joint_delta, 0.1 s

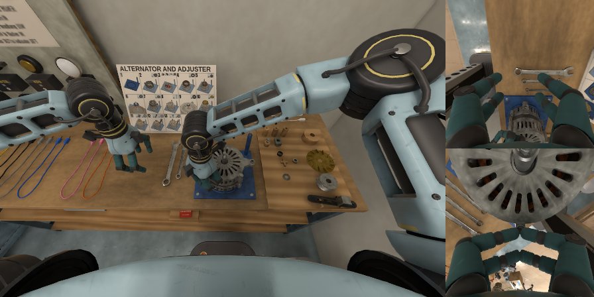R joints 109 3 -113 104 -72 61 45, 334 66 109, -6 5 -100, -69 -72 0, 1, tips 19 -8 108, 19 9 109, -19 5 107, -19 -6 107. L joints 108 72 -108 128 -86 86 54, 379 260 164, 1 0 -100, 100 0 1, 55, tips 19 35 132, 19 -36 131, -19 -35 131, -19 35 131. Torso joints 738. Base. Head 0 54. Camera 126 2 576, 58 0 -81, 0 -100 0

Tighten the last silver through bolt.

R498501498501499496503499t500507495i500489492m500492494r500508494 L500500500500500500500499t500501500i500500500m500500500r500500500 B500500500 E500500
